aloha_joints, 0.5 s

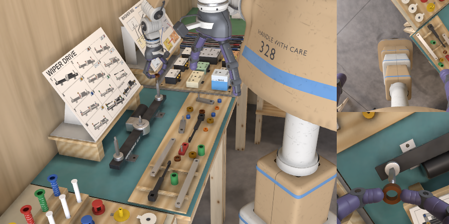R joints -11 106 -65 83 -14 22 81, 95 -694 150, -1 0 -100, 98 18 -1, 19, tips 0 -19 129, 0 16 130. L joints 152 -12 -125 78 -50 69 -84, 346 21 526, 0 0 -100, 0 -100 0, 126, tips 0 75 146, 0 -74 147. Torso joints 720. Base. Camera 802 607 915, -42 -73 -54, -84 54 -7
[2.656, -0.210, -2.189, 1.362, -0.864, 1.203, -1.461, 1.00, 0.000, 0.075, 0.146, 0.000, -0.074, 0.147, -0.200, 1.852, -1.128, 1.455, -0.248, 0.389, 1.420, 0.15, 0.000, -0.019, 0.129, 0.000, 0.016, 0.130, 0.720, 0.000, 0.000, 0.000]

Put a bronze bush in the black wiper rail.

[2.656, -0.209, -2.188, 1.363, -0.865, 1.203, -1.461, 1.00, 0.000, 0.075, 0.146, 0.000, -0.074, 0.147, -0.244, 1.698, -1.007, 1.326, -0.352, 0.352, 1.338, 0.03, 0.000, -0.015, 0.127, 0.000, 0.008, 0.126, 0.720, 0.000, 0.000, 0.000]
